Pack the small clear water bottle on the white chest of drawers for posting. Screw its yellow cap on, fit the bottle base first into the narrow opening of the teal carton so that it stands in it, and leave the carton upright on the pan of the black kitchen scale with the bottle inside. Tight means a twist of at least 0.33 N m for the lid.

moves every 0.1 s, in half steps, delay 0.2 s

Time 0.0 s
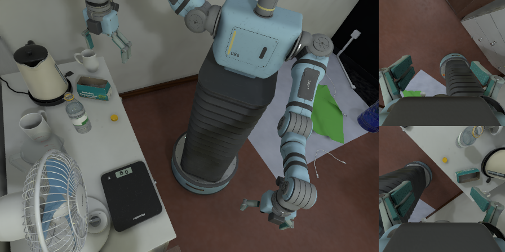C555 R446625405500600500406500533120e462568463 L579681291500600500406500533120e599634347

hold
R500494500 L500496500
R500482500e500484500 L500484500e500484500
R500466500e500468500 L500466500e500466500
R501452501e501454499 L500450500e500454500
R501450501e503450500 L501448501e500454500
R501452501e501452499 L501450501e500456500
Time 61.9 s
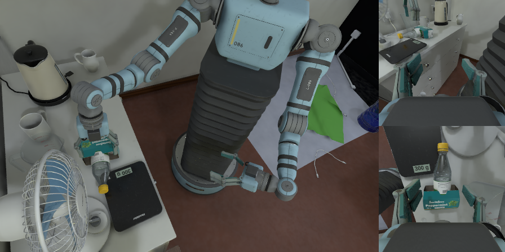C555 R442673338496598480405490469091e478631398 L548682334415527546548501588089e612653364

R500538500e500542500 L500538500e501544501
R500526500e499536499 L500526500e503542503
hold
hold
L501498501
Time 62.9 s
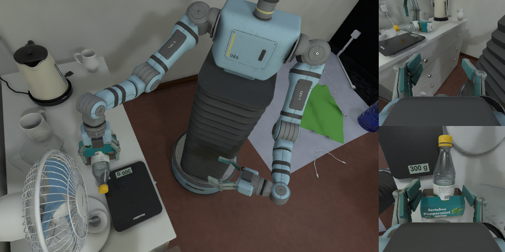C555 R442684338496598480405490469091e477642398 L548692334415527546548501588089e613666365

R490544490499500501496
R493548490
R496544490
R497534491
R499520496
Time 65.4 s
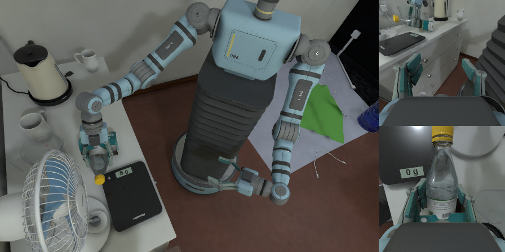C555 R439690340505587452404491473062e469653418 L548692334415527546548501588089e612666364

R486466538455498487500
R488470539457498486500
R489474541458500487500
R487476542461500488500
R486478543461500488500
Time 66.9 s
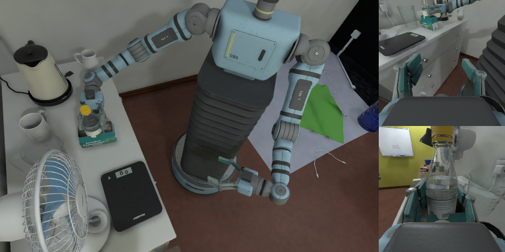C555 R429678369521496402402500479062e465656452 L547692334415527546548501588089e612666365

hold
hold
R504490499
R506482495
R510470490499500501500
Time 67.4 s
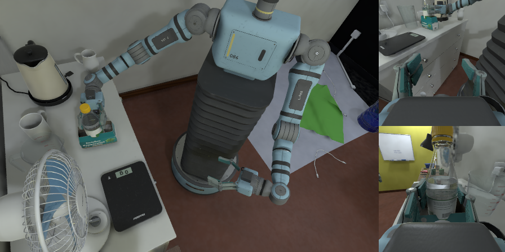C555 R429678369521494402402500479062e465656451 L548692334415527546548501588089e612666365

R515462486
R523460475497498500500
R532462461
R541472447
R550482436
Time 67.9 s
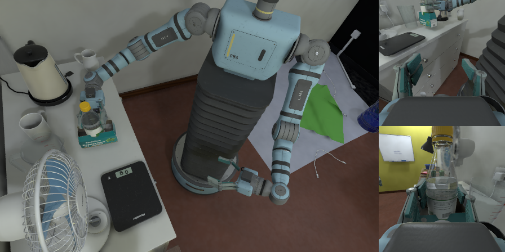C555 R432670364522493403402500478062e464655456 L547692334415527546548501588089e612666365

R556490428
R559494425
R557494424
R559494422
R559494425
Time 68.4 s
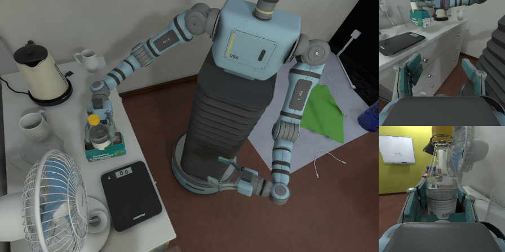C555 R444668348522492403402500478062e468660450 L548692334415527546548501588089e612666365

R559494425
R559496422
R559496422
R556496428
R554498432
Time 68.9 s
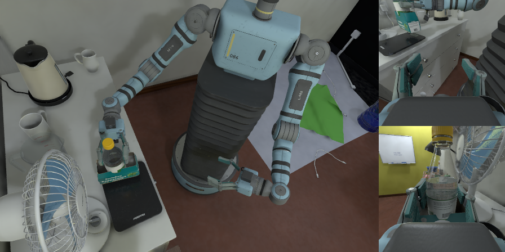C555 R460667325522492403402500478062e480668431 L548692334415527546548501588089e612666365

R544506442
R535514456
R523520472
R513520488
R507518496
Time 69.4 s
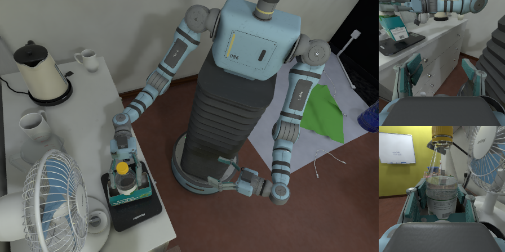C555 R471670310522492403402500478062e488669418 L548692334415527546548501588089e612666365

R503512500
hold
hold
hold
hold
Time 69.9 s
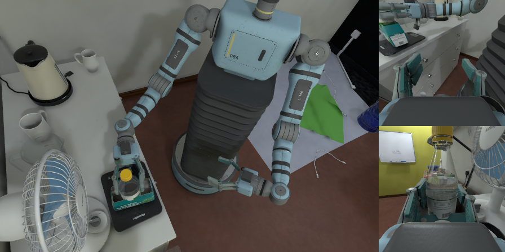C555 R472673309522492403402500478062e489668417 L548692334415527546548501588089e612666365

hold
R503496503
hold
hold
hold
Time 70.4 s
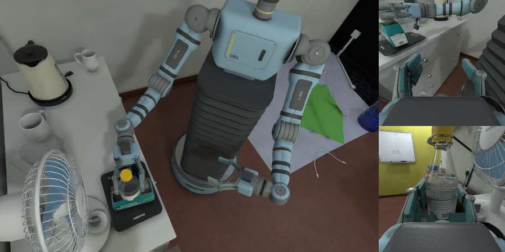C555 R472673309522493403402500478062e489669417 L548692334415527546548501588089e612666365

R501498501
R500502500
R500506500
R500508500
R500508500
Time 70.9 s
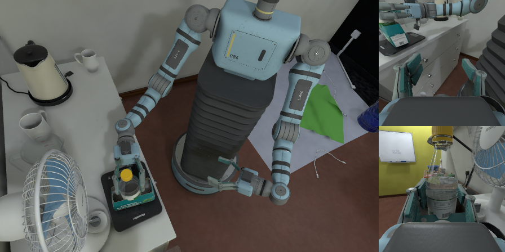C555 R472674309522492403402500478062e489668416 L548692334415527546548501588089e612666365

R500508500
R501510501
R501498501500500500500
hold
hold
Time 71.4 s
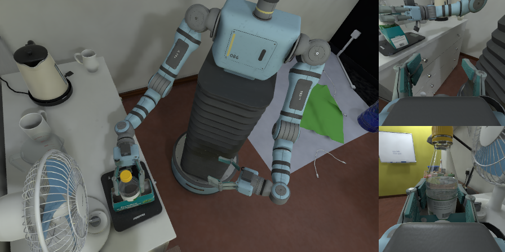C555 R472675309522492403402500478062e489668415 L548692334415527546548501588089e612666365

hold
hold
hold
R501498501501500501500
R501500501501500501526
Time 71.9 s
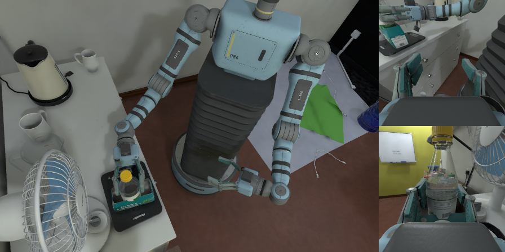C555 R472675309522492403402500478062e489668416 L548692334415527546548501588089e613666365

hold
R501502501
hold
R500500503
R497498511
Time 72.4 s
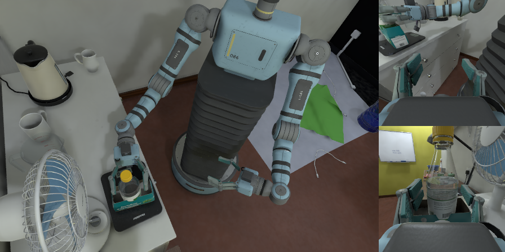C555 R472675309522492403402500478088e489668416 L548692334415527546548501588089e612666365

R494496525
R489492546
R485488566
R484480579
R481472584
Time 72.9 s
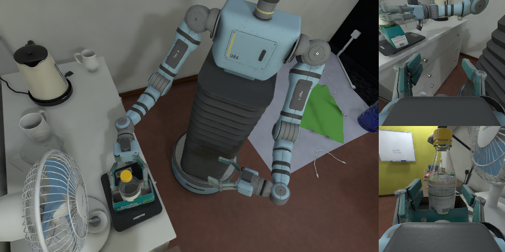C555 R471675314522493403402500478088e488670422 L548692334415527546548501588089e612666364

R482466586
R485464580
R488470561
R492478541
R497490517
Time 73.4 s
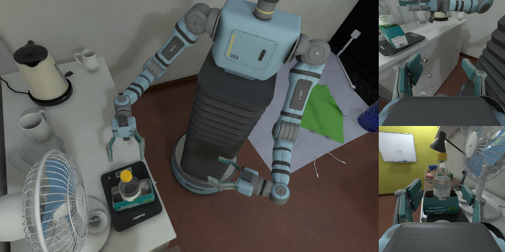C555 R466668335522494403402500478088e480670446 L548692334415527546548501588089e612666364

hold
hold
R500498500
hold
hold
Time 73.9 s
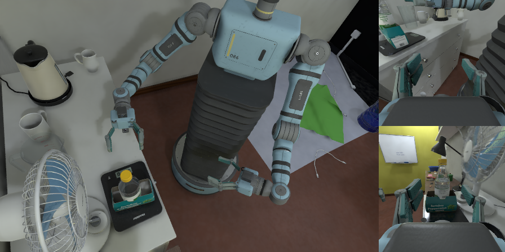C555 R465665340522493403402500478088e477668452 L548692334415527546548501588089e613666365

hold
hold
hold
hold
hold
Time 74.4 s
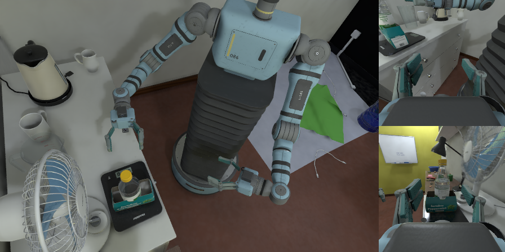C555 R465665341522492403402500478088e476668452 L548692334415527546548501588089e612666365

hold
hold
hold
hold
hold
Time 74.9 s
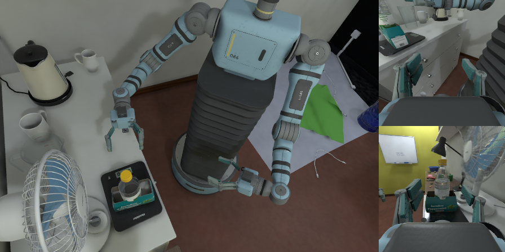C555 R465665341522492403402500478088e476668452 L548692334415527546548501588089e612666365

done
